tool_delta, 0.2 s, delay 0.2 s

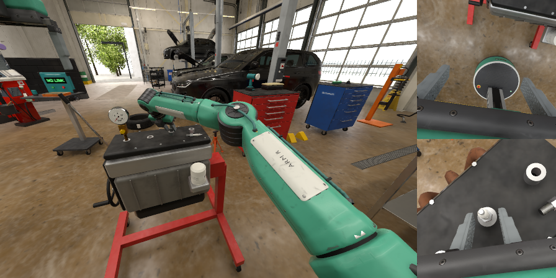R -200 295 674, 15 82 55, 97 0 -26, 37. L -401 -1 364, 0 100 0, 95 0 32, 110. Camera 336, 0 47 88, 100 0 0

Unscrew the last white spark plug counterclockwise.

R499499504487500518463 L500500500500500500500
